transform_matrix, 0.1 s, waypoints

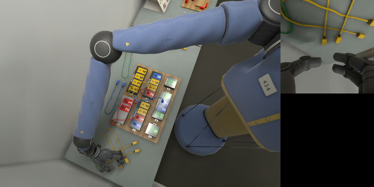R 823 -6 939, -29 55 -78, -96 -21 20, 25, tips 0 -24 158, 15 23 160, -15 23 160. Base. Camera 607 -16 2005, -8 -31 -95, -92 38 -5
matrix: 0.054 -0.955 -0.291 0.823 -0.804 -0.214 0.555 -0.006 -0.592 0.203 -0.780 0.939; gripper: 0.025; thumb: 0.000 -0.024 0.158; index: 0.015 0.023 0.160; middle: -0.015 0.023 0.160
base: 0.000 0.000 0.000

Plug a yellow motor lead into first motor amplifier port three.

matrix: 0.039 -0.960 -0.278 0.819 -0.806 -0.195 0.559 -0.006 -0.590 0.202 -0.782 0.904; gripper: 0.018; thumb: 0.000 -0.022 0.157; index: 0.015 0.021 0.159; middle: -0.015 0.021 0.159
base: 0.001 0.000 0.001
